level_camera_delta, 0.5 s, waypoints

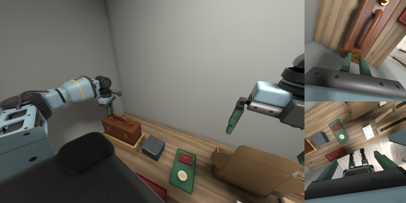R 243 190 147, 0 100 0, 78 0 -62, 110. L -287 417 565, 0 100 0, -21 0 -98, 23. Base. Camera 658, 0 51 86, 100 0 0

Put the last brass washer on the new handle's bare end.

R500500499 L497511501501496500477 B500500500
